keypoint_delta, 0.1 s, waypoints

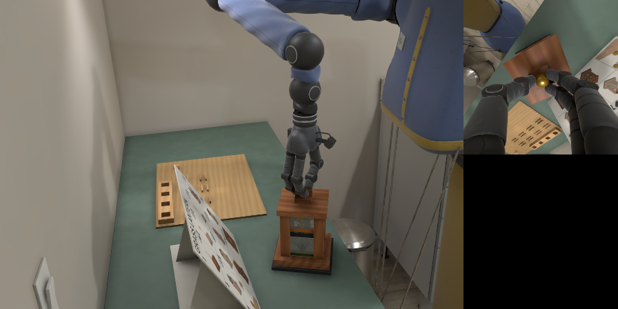R 154 628 1153, -1 100 -1, -69 -1 -73, 17, tips 0 -20 177, 15 20 179, -15 19 179. Base. Camera 850, -2 41 91, 100 6 0

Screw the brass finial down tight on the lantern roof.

R500498501508501509493500490t500494500i500506500m500505500 B500500500
